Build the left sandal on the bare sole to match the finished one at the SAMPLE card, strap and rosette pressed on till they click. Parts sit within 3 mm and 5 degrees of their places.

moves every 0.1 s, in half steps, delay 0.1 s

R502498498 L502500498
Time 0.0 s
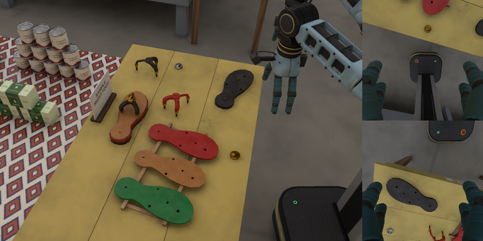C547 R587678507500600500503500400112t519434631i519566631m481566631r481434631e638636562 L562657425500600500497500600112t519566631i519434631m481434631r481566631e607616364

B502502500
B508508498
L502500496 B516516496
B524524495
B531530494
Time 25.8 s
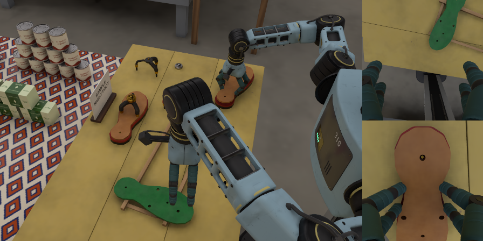C547 R547728510500600502412499547043t518471630i519530631m481539631r481460631e623660507 L499657357500600500506500600112t519566631i519434631m481434631r481566631e543619296

R502508498
R502510498
hold
hold
hold
R502502500t500511498i499482495m499475495r499524496
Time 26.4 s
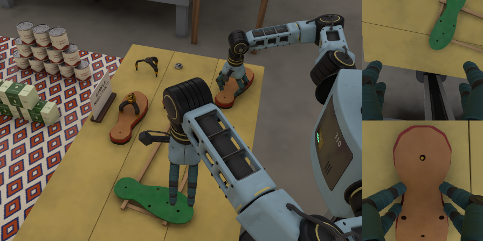C547 R547730509500600502411499546043t518471630i519530631m481540631r481460631e622660507 L499657357500600500506500600112t519566631i519434631m481434631r481566631e543619296

Rt500504500i500494499m500491500r500508500
Rt500499500i500501500m500501500r500499500
Rt500497500i500503500m500503500r500497500
Rt500495500i500505500m500505500r500495500
Rt500483501i500517500m500513500r500487500
Rt500480500i500517500r500486500
Rt500485500i500512500m500505500
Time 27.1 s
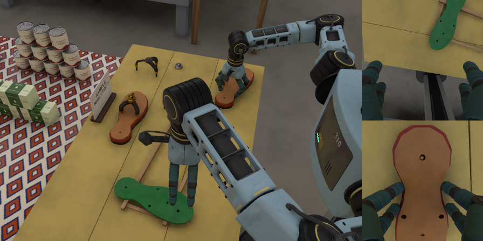C547 R547730510501600502411499547056t518464630i519536631m481545631r481454631e622660507 L499657357500600500506500600112t519566631i519434631m481434631r481566631e543619296

Rt500496500i500504500m500497500r500500499
Rt500502501r500507500
Rm500496500r500508500
R502498498t500502500
R502494498
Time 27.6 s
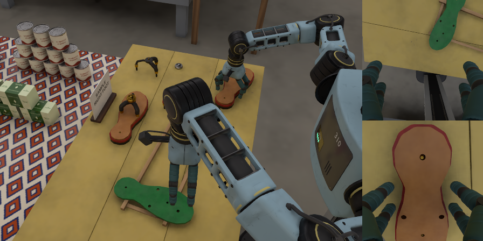C547 R547730510500600502411499547079t518452631i519547631m481548631r481450631e622660507 L499657357500600500506500600112t519566631i519434631m481434631r481566631e543619296

R502478498m500499500
R502460498
R502450498
R502452498e504508498
R502466498e500504500
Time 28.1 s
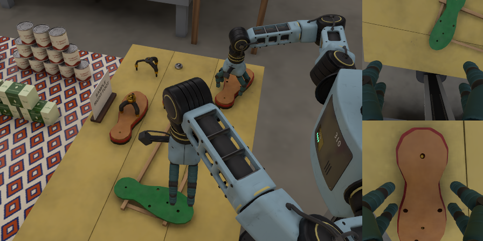C547 R547726510500600502412499547078t518453631i519547631m481547631r481453631e623660507 L499657357500600500506500600112t519566631i519434631m481434631r481566631e543619296

Re498504500
hold
hold
hold
hold
